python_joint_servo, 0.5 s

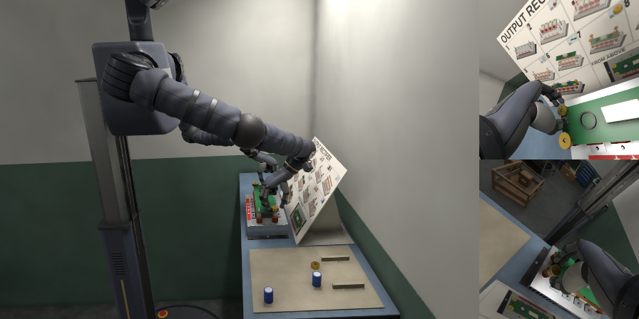R joints 64 3 -96 50 100 -95 -138, 454 -32 959, 0 0 -100, -100 -9 0, 30, tips 15 24 125, 24 69 126, 6 69 126, -10 40 66, -21 39 59. L joints 5 29 -38 113 -7 -79 61, 445 184 960, 0 0 -100, -96 -29 0, 30, tips 15 -24 125, 23 -69 125, 7 -69 125, -10 -40 66, -21 -39 59. Torso joints 923. Base. Camera 369 -1039 1475, -3 95 -32, 100 2 -4
right.servo_j([1.112, 0.047, -1.677, 0.871, 1.737, -1.656, -2.402])
right.gripper.move(0.030)
right.move_thumb(0.015, 0.024, 0.125)
right.move_index(0.024, 0.069, 0.126)
right.move_middle(0.006, 0.069, 0.126)
right.move_ring(-0.010, 0.040, 0.066)
right.move_little(-0.021, 0.039, 0.059)
left.servo_j([0.081, 0.503, -0.656, 1.978, -0.116, -1.382, 1.067])
left.gripper.move(0.030)
left.move_thumb(0.015, -0.024, 0.125)
left.move_index(0.023, -0.069, 0.125)
left.move_middle(0.007, -0.069, 0.125)
left.move_ring(-0.010, -0.040, 0.066)
left.move_little(-0.021, -0.039, 0.059)
torso.move(0.923)
base.move(0.000, 0.000, 0.000)

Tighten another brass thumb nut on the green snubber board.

right.servo_j([1.110, 0.033, -1.683, 0.853, 1.728, -1.662, -2.428])
right.gripper.move(0.018)
right.move_thumb(0.015, 0.030, 0.125)
right.move_index(0.024, 0.062, 0.126)
right.move_middle(0.006, 0.063, 0.126)
left.servo_j([0.079, 0.490, -0.653, 1.967, -0.132, -1.390, 1.083])
left.gripper.move(0.019)
left.move_thumb(0.015, -0.031, 0.125)
left.move_index(0.023, -0.064, 0.125)
left.move_middle(0.006, -0.064, 0.125)
